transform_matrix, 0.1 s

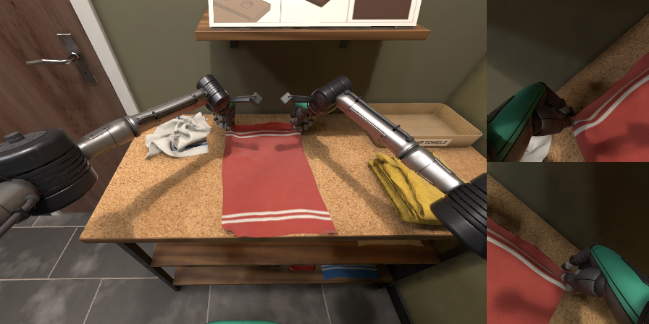R 702 -183 837, 5 0 -100, 100 8 5, 0, tips 18 54 122, 27 61 127, 5 42 122, -13 46 122, -27 49 109. L 710 46 836, 7 -1 -100, -99 8 -7, 0, tips 12 -46 125, 22 -52 126, 1 -51 126, -12 -47 122, -28 -49 110. Base. Head 0 38. Camera 157 0 1258, 68 0 -74, 0 -100 0
right matrix: -0.079 0.996 0.052 0.702 0.997 0.079 0.005 -0.183 0.001 0.052 -0.999 0.837; gripper: 0.000; thumb: 0.018 0.054 0.122; index: 0.027 0.061 0.127; middle: 0.005 0.042 0.122; ring: -0.013 0.046 0.122; little: -0.027 0.049 0.109
left matrix: -0.077 -0.994 0.072 0.710 -0.997 0.077 -0.006 0.046 0.001 -0.072 -0.997 0.836; gripper: 0.000; thumb: 0.012 -0.046 0.125; index: 0.022 -0.052 0.126; middle: 0.001 -0.051 0.126; ring: -0.012 -0.047 0.122; little: -0.028 -0.049 0.110
base: 0.000 0.000 0.000
head: 0.000 0.661

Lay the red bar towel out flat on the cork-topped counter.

right matrix: -0.070 0.997 0.042 0.714 0.998 0.070 0.005 -0.185 0.002 0.043 -0.999 0.828; thumb: 0.020 0.081 0.107; index: 0.019 0.035 0.116; middle: 0.005 0.040 0.121
left matrix: -0.071 -0.996 0.059 0.722 -0.997 0.071 -0.004 0.049 0.000 -0.059 -0.998 0.827; thumb: 0.019 -0.081 0.106; index: 0.018 -0.029 0.115; middle: 0.005 -0.039 0.120
